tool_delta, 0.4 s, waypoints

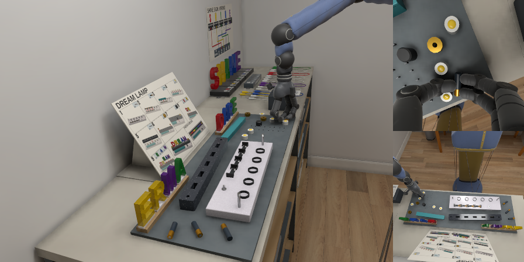R 338 515 1266, 1 100 0, 79 0 61, 6, tips 0 -16 159, 15 12 160, -15 13 160. Base. Camera 1392, -3 39 92, 100 9 0

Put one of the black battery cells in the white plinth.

R493476403500500508494t500509495i500493497m500493497 B500500500
